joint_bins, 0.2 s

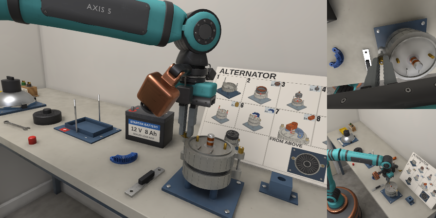R joints 30 2 95 0 83 134, 593 -314 129, 0 0 -100, 27 -96 0, 9. Base. Camera 214 -583 318, 71 65 -29, 69 -72 5

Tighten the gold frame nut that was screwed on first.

128 128 128 128 127 177 1 128 128 128
